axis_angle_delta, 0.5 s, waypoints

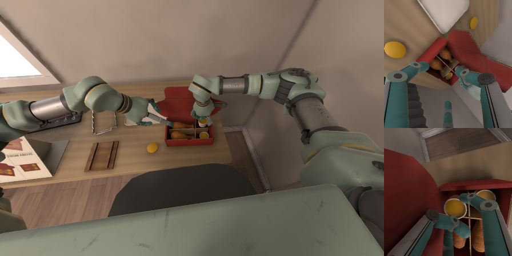R 516 -131 90, 18 -16 -97, -72 65 -24, 49, tips 0 29 102, 29 17 148, -30 18 147. L 470 89 189, 29 -50 -82, 91 -12 39, 88, tips 0 25 147, 44 -25 147, -70 -41 146. Base. Head -8 56. Camera 97 -9 631, 55 -7 -83, -13 -99 0

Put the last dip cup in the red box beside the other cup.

right position: -0.5 0.4 -2.7; rotation: -0.01 0.04 1.00 0.9; gripper: 3.4; thumb: 0.0 0.0 0.0; index: -0.6 -0.1 -0.1; middle: 0.6 -0.1 -0.1
left position: 0.0 0.0 0.0; rotation: -0.28 0.88 0.39 0.2; gripper: 8.9; thumb: 0.0 0.0 0.0; index: 0.1 0.1 0.0; middle: 0.0 0.0 0.0
head: 0.1 -0.1
